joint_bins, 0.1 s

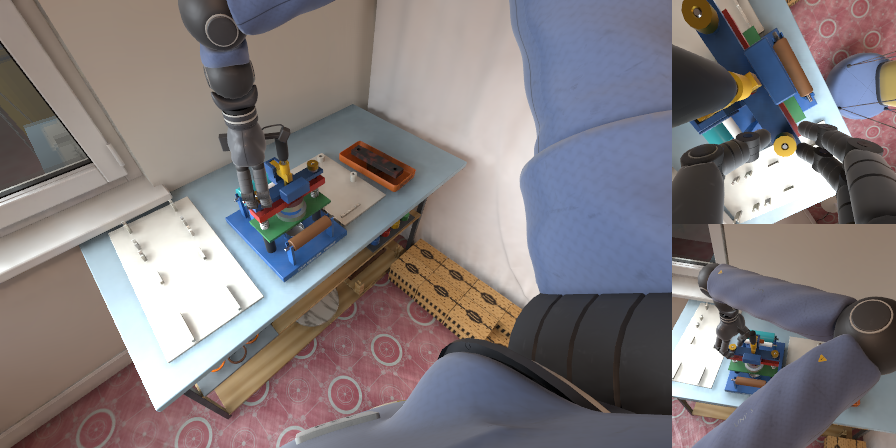R joints 119 30 -117 119 -68 17 13, 655 -102 243, -1 1 -100, -96 29 1, 32, tips 0 -28 176, 15 27 178, -15 27 178. Torso joints 644. Base. Camera 127 -39 716, 59 -28 -76, -44 -90 0

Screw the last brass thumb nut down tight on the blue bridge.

128 127 128 127 128 128 123 55 128 128 128 128 128 128 128 128 128 128 128 128 128
